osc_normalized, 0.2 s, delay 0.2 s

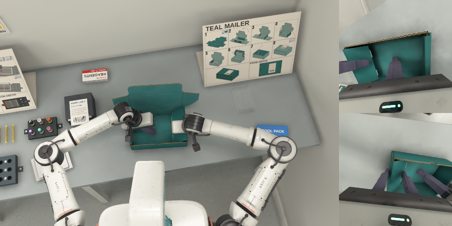R 477 -123 57, 27 14 -95, -5 99 13, 47. L 487 -1 17, 0 -38 -93, 2 93 -38, 0. Base. Camera -2 -46 1427, 38 -2 -93, -6 -100 0

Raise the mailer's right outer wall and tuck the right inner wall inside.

[-0.020, -0.037, -0.060, -0.056, -0.115, -0.016, 0.62, 0.000, 0.000, 0.000, 0.000, 0.000, 0.000, 1.00, 0.000, 0.000, 0.000]
